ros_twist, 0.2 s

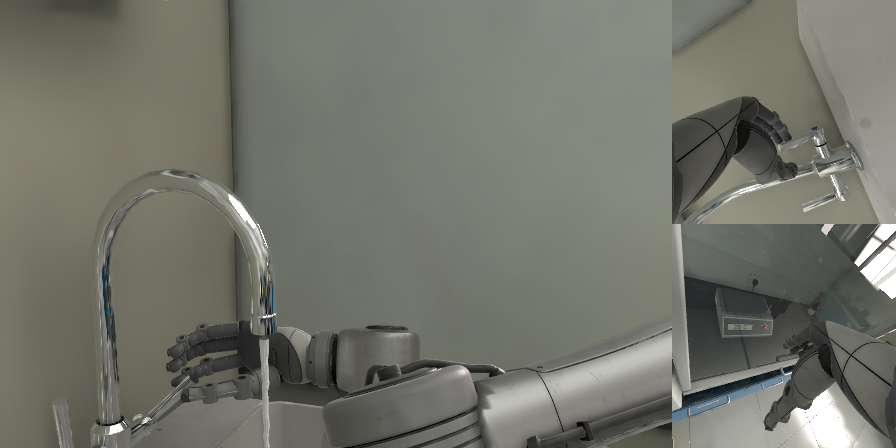R 454 -237 1263, 0 0 -100, 100 0 0, 104, tips 9 -10 133, 25 112 135, 7 113 135, -11 113 131. L 521 662 965, 2 99 -15, -99 -1 -15, 36, tips 14 -23 134, 25 -71 134, 6 -79 135, -12 -79 131. Camera -223 847 1267, 88 -45 -15, -45 -89 0

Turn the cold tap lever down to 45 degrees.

right_twist: {linear: {x: 0.002, y: -0.003, z: -0.001}, angular: {x: 0.00, y: 0.00, z: 0.00}}
right_gripper: {position: 0.104}
right_thumb: {thumb_x: 0.000, thumb_y: 0.000, thumb_z: 0.000}
right_index: {index_x: 0.000, index_y: 0.000, index_z: 0.000}
right_middle: {middle_x: 0.000, middle_y: 0.000, middle_z: 0.000}
right_ring: {ring_x: 0.000, ring_y: 0.000, ring_z: 0.000}
left_twist: {linear: {x: -0.013, y: -0.079, z: -0.006}, angular: {x: 0.00, y: 0.00, z: 0.00}}
left_gripper: {position: 0.036}
left_thumb: {thumb_x: 0.000, thumb_y: 0.000, thumb_z: 0.000}
left_index: {index_x: 0.001, index_y: -0.010, index_z: 0.006}
left_middle: {middle_x: 0.000, middle_y: 0.000, middle_z: 0.000}
left_ring: {ring_x: 0.000, ring_y: 0.000, ring_z: 0.000}
